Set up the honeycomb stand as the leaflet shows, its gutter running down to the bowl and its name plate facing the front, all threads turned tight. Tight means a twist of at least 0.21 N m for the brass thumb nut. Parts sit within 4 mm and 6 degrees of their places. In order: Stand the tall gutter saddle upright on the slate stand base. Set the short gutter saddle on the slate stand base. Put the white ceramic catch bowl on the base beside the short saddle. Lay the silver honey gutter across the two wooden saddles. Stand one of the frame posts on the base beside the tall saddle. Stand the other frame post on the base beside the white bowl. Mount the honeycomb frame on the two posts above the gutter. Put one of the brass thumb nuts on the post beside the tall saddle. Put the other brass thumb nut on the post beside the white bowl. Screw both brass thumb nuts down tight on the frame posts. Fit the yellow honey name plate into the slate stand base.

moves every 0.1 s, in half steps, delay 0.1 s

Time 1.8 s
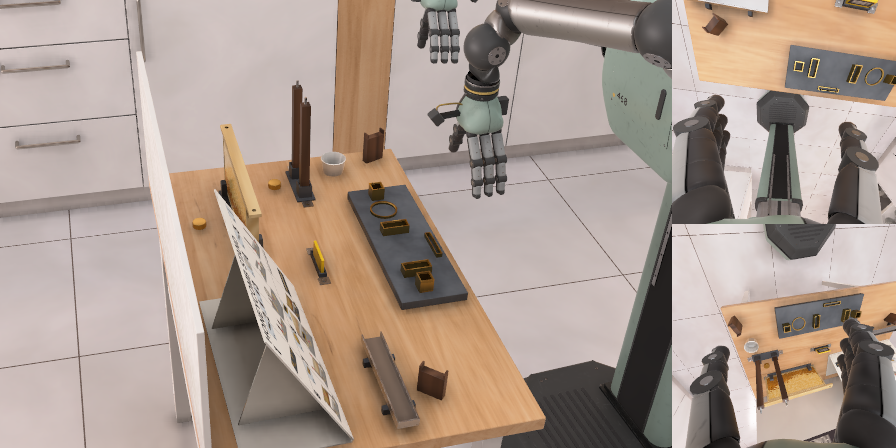C536 R566732725497596473524475406126t500425645i523574647m500574647r477574647e636660779 L573734614501600500470500595126t500576645i523426647m500426647r477426647e629645564

R510518483482496501500e496558526
R508518475479494499500e492562525
R508518467479492499500e486564520
R507518461480490501500e484566517 L501500498
R507516455480486501500e474570513
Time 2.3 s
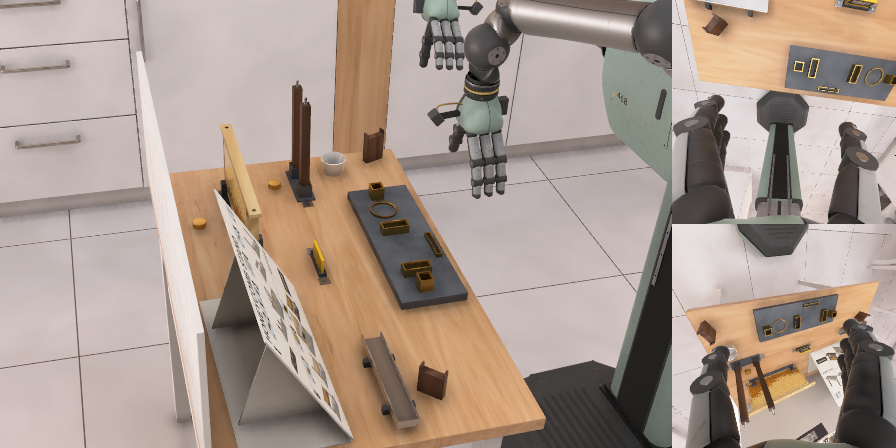C536 R568738719499589455528457414126t500425645i523574647m500574647r477574647e636677786 L573734614501600500470500595126t500576645i523426647m500426647r477426647e629645564

R507514447480482501500e465568507
R508512440482482501500e459564500
R507508436484482500500e453558495
R508504432485480500500e446552491
R510500434488480501500e445542485
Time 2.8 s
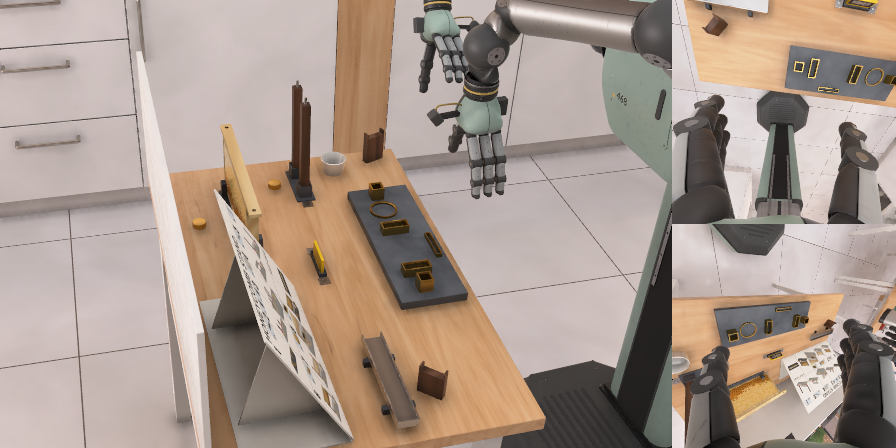C536 R569741704507580440540443428126t500425645i523574647m500574647r477574647e627694788 L572734614501600500470500595126t500576645i523426647m500426647r477426647e629645564

R510500435489482499500e448536482
R510498440493484498500e449528478
R510496444497486497500e449516476
R511494448499488496500e452504475
R511494452503492495500e452498475
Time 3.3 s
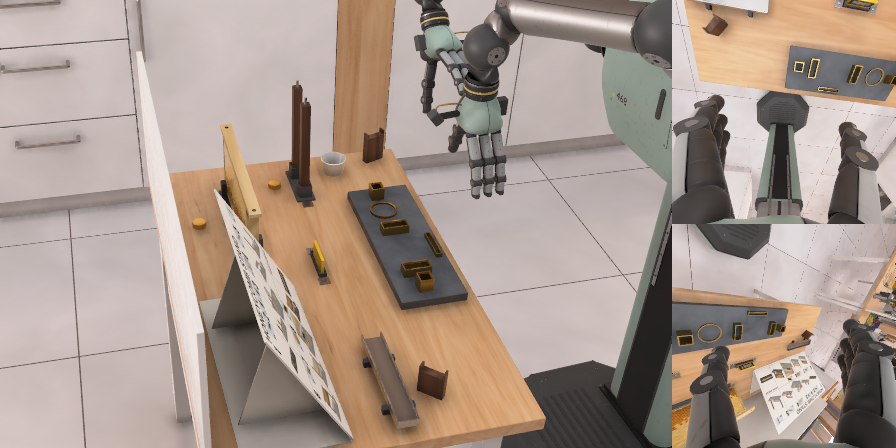C536 R571741689518575436550437440126t500425645i523574647m500574647r477574647e613702782 L572734613501600500470500595126t500576645i523426647m500426647r477426647e629645564

R512494456505492495500e452492475 L504498499
R511496460507492496500e456484472
R510494465510494498500e459478469
R509494469512496497500e462472472
R508494475514496499500e465464468
